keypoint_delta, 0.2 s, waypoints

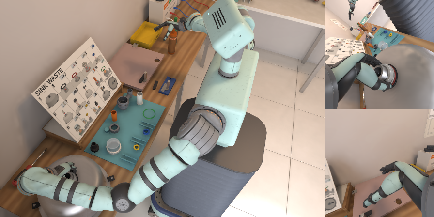R 35 781 1153, -72 58 -39, -48 0 88, 81, tips 13 -10 103, 18 89 104, 3 90 105. L -308 942 402, -1 100 0, -37 0 -93, 49, tips 14 -8 105, 20 -70 106, 5 -70 105. Base. Camera 1839, 5 77 63, 100 -6 0

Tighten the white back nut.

R500501500500498500500499500t500500500i500500500 L499501500508500511496500486t500496500i500502500m500502500 B501500500
